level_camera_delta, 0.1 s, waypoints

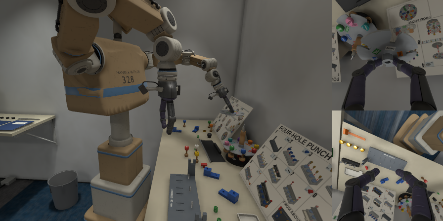R 4 194 528, 0 100 0, -28 0 96, 38, tips 0 -27 146, 0 27 147. L 400 256 1018, 53 83 -16, 28 0 96, 20, tips 0 18 146, 0 -18 146. Base. Camera 1291, 0 26 97, 100 -1 0

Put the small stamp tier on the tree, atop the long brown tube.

R500500500500500500501i500501500 L506488435500492500486t500484494i500524490 B500500499
